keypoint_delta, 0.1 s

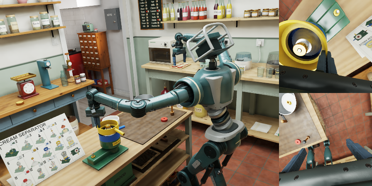R 286 473 1909, 0 100 0, 77 0 64, 110. L -324 676 1309, 0 100 1, -99 0 12, 2. Base. Camera 870, -3 35 94, 100 10 0

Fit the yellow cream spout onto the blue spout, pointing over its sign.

R500500500 L500507500504500499496500501 B500500500
